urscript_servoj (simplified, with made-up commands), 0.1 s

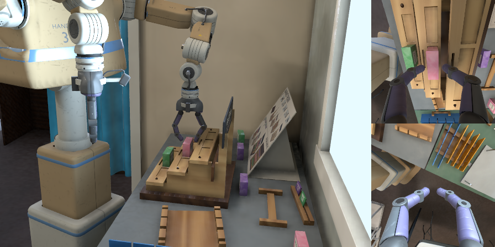R joints 120 35 -126 113 -66 13 -150, 373 -288 335, 3 -4 -100, 69 -72 5, 14, tips 0 -16 146, 0 15 147. L joints 81 28 -110 102 -67 -12 2, 338 217 168, -1 -1 -100, 94 33 -1, 36, tips 0 27 146, 0 -26 147. Torso joints 692. Base. Camera 982 -922 638, -48 83 -30, 86 51 2
right: servoj([2.0859, 0.6147, -2.1939, 1.9761, -1.1560, 0.2205, -2.6221])
right: rq_move(226)
right: set_thumb([0.000, -0.016, 0.146])
right: set_index([0.000, 0.015, 0.147])
left: servoj([1.4158, 0.4951, -1.9229, 1.7776, -1.1731, -0.2121, 0.0308])
left: rq_move(181)
left: set_thumb([0.000, 0.027, 0.146])
left: set_index([0.000, -0.026, 0.147])
set_torso([0.692])
set_base([0.000, 0.000, 0.0000])

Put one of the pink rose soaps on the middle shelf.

right: servoj([2.0866, 0.6153, -2.1934, 1.9788, -1.1562, 0.2196, -2.6201])
right: set_thumb([0.000, -0.015, 0.147])
left: servoj([1.4826, 0.5853, -1.8988, 1.8751, -1.2254, -0.1737, 0.0473])
left: rq_move(178)
left: set_thumb([0.000, 0.027, 0.147])
left: set_index([0.000, -0.025, 0.147])
set_base([0.000, 0.000, -0.0004])
